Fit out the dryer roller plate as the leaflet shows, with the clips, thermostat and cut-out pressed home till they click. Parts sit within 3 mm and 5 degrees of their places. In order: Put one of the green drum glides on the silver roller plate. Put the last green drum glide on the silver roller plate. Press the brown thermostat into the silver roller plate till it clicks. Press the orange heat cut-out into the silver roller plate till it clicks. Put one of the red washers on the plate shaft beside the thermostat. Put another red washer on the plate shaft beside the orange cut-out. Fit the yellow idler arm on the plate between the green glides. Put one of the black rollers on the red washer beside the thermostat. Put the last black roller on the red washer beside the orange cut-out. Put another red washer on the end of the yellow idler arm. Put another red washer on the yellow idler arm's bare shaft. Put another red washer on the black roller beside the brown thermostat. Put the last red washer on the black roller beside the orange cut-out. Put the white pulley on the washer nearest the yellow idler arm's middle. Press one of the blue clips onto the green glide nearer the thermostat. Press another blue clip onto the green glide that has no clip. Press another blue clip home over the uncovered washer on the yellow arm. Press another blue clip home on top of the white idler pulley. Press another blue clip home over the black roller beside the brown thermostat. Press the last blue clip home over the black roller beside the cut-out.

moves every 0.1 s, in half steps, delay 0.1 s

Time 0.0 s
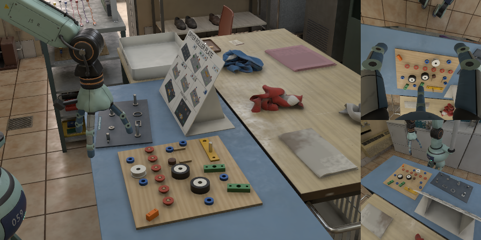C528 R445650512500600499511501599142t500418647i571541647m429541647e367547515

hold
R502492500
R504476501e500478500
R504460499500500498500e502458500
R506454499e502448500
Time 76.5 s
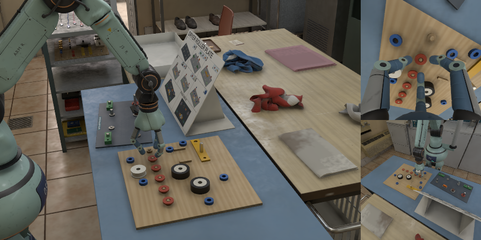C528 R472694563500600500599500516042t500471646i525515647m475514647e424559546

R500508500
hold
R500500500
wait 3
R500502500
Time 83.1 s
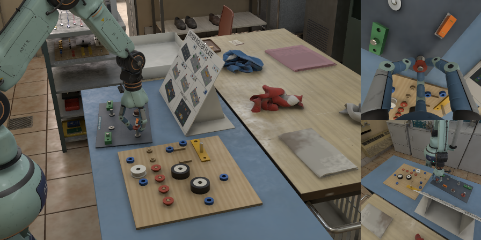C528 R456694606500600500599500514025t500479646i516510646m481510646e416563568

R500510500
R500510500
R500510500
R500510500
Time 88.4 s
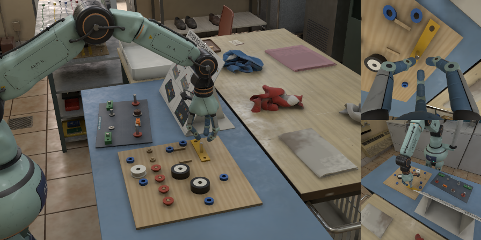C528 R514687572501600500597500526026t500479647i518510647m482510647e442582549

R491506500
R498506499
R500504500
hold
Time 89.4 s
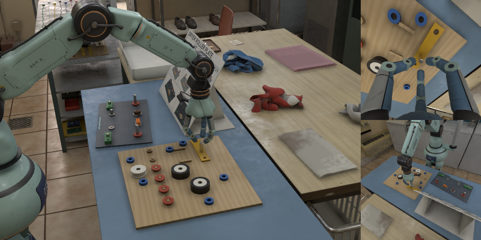C528 R512688572500600500596500527026t500479647i518510647m482510647e441580549

R500506500
R500506500
R500508500
R500508500
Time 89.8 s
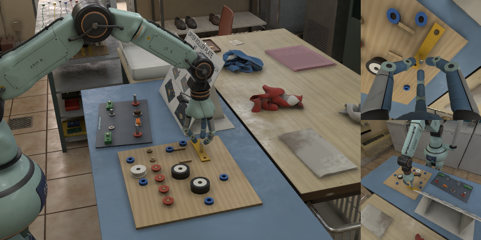C528 R512689572500600500596500527026t500479647i518510647m482510647e441581549

R500510500
R500510500
R500510500
R500510500
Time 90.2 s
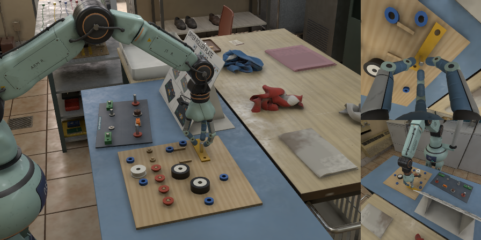C528 R512692572500600500596500527026t500479647i518510647m482510647e442582549

R500510500
R500510500
R500510500
R500510500
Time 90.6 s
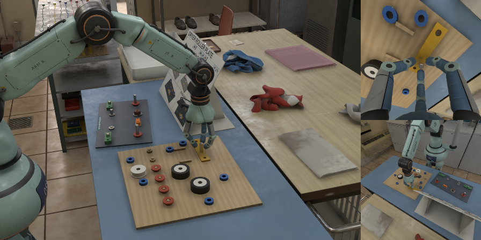C528 R512694572500600500596500527026t500479647i518510647m482510647e442583549

R500510500
R500510500
R500510500
R500510500
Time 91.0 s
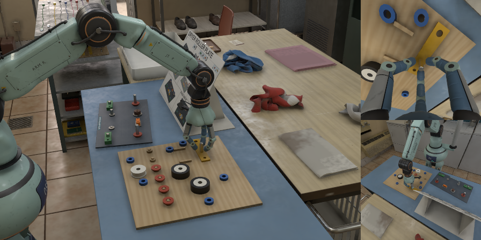C528 R512696572500600500596500527026t500479647i518510647m482510647e443584550

R500510500
R500510500
R500510500
R500510500
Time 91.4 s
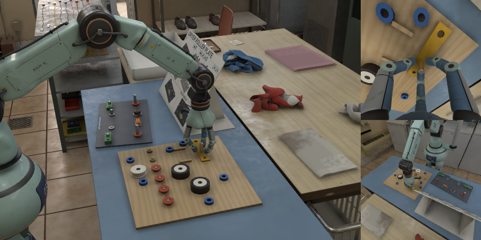C528 R512698572500600500596500527026t500479647i518510647m482510647e444585550

R500508500
hold
hold
Rt500506500i495498500m505498500
hold
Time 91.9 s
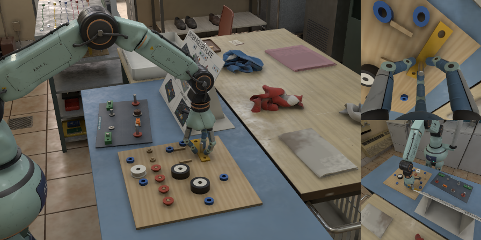C528 R512699572501600500596499527025t500480647i518510647m482510647e444586550

Rt500506500i495498500m505498500
Rt500506500i495497500m505498500
Rt500506500i495497500m504498500
Rt500501499i495497500m504498500
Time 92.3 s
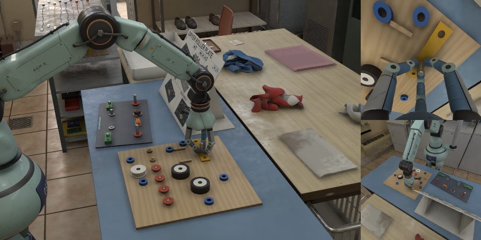C528 R512699572501600500596499527013t500486647i513507647m487507647e444586550

Ri500499500m504497500
Rt500508496i494496496m506496496
Rt500514494i487493492m512493492
Rt500517492i481490488m517491489
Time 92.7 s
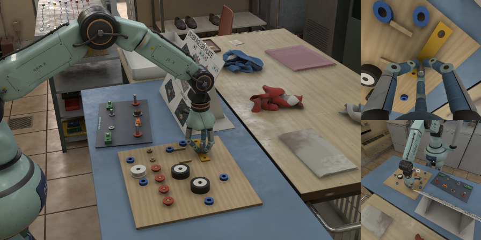C528 R512699572500600500596500527008t500488647i511506647m490506646e444586550

R500496500
R499480502t500514493i482489488m516490489
R485458510
R464440523
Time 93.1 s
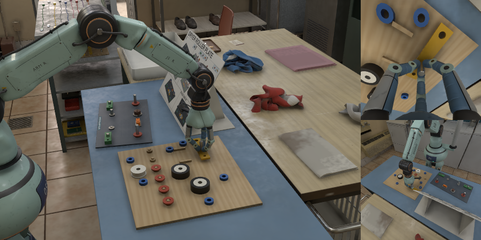C528 R512696572500600500596500527006t500490646i510507646m491506646e443585550

R444440537499502502500
R428452549499504502500
R421468554502504501500
R417478556502504501500
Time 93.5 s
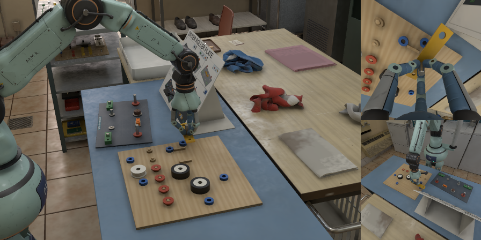C528 R499685581501600500597500525006t500490646i510507646m491506646e434573553

R415486557499506502500
R415492557499506502500
R415496557501506503500
R415498557501506503500
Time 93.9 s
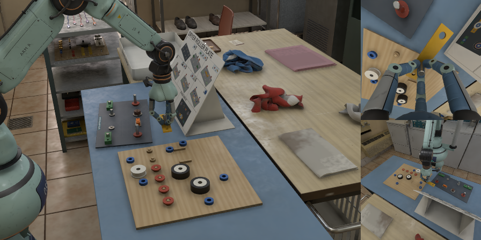C528 R478683596500600500598500520006t500490647i510507646m491506646e422563559

R416500558500506500500
R416498558500504500500
R415500557501504503500
R415500557501504503500t500513493i482488487m517491489
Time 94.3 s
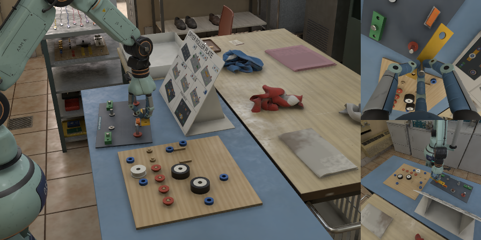C528 R459683609500600499599500516006t500490647i510507646m491506646e413559565

R417502556502504501500
R415504557
R418506555
R424510553
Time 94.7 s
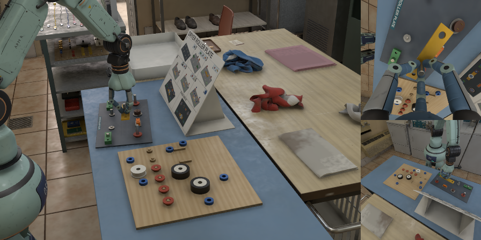C528 R442684620500600500599500515006t500490647i510507646m491506646e406558570

R435516546
R451518534
R469518522
R486516508
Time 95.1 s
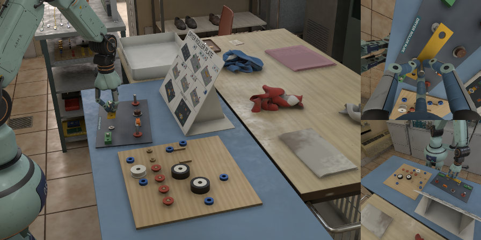C528 R429688630500600500599500515006t500490647i510507646m491506646e400560578

R496512502
R500508500
R500504500
hold
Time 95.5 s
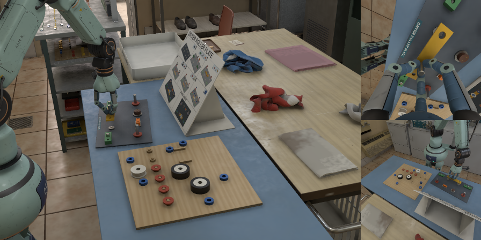C528 R428690630500600500599500515006t500490647i510507646m491506646e401561579

hold
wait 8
R500500500502500504500
R502500501506498506500
R502500501507496504500t501513494i481488487m518492489
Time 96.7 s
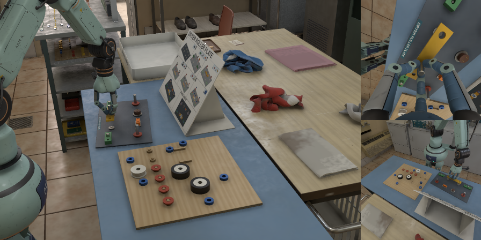C528 R428690630499600501599501515006t500490647i510507646m491506646e401561579

R500502500505498503500
R501506498
R501508498
R500508500
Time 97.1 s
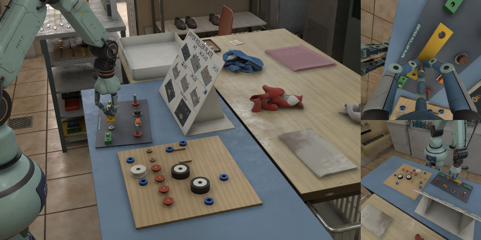C528 R429691630496600504599503516006t500490647i510507646m491506646e402561578

R500508500
R500510500
R500510500
R500508500
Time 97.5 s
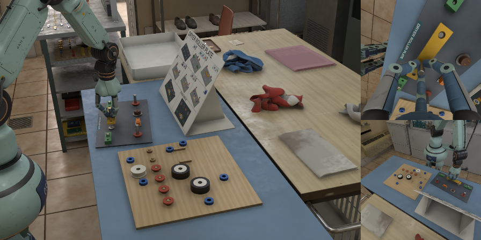C528 R429693630496600504599503516006t500490647i510507646m491506646e403563579

R500508500
R500508500
R500508500
R500510500
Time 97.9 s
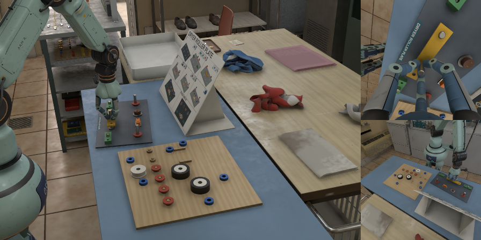C528 R429695630496600504599503516006t500490647i510507646m491506646e404564580

R500510500
R500508500
R500506500
hold
